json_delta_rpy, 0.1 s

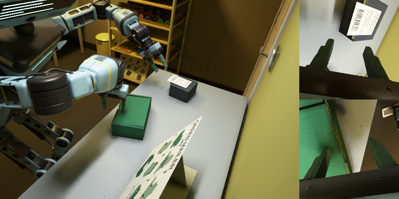R 476 -48 82, -4 0 -100, -100 5 5, 70. L 661 257 136, 60 -29 -75, 69 -30 66, 55. Base. Camera 659 -756 705, -3 79 -62, 99 10 7

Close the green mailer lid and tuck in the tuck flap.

{"left": {"position": {"x": 2.3, "y": 1.4, "z": -0.4}, "rotation": {"roll": 0.4, "pitch": -0.2, "yaw": -0.4}}}
